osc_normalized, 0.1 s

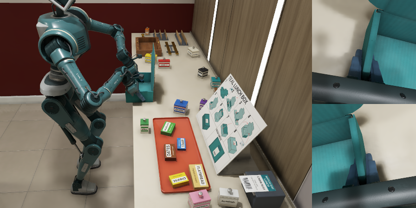R 459 -148 848, 56 -1 -83, -1 -100 1, 9. L 459 92 849, 58 0 -82, 0 -100 0, 10. Base. Camera 423 -1437 1678, 7 83 -56, 100 -7 2

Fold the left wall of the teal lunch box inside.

[0.000, 0.000, 0.000, 0.000, 0.000, 0.000, 1.00, -0.001, 0.000, -0.011, -0.002, 0.006, -0.002, 0.71, 0.000, 0.000, 0.000]
